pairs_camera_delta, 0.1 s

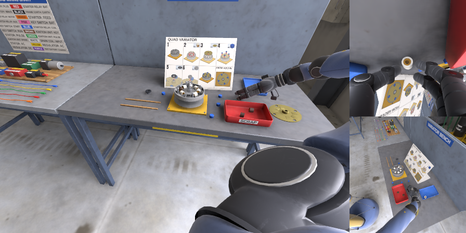R 371 -124 868, -69 26 67, -62 25 -74, 27, tips 0 -26 176, 15 25 178, -15 24 178. Base. Head -43 39. Camera 484, -1 -78 -63

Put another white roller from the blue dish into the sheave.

position x=-1 y=-3 z=-2 rotation rx=-4.0 ry=+4.4 rz=-5.4 thumb thumb_x=+0 thumb_y=+0 thumb_z=+1 index index_x=+0 index_y=+0 index_z=+0 middle middle_x=+0 middle_y=+0 middle_z=+0
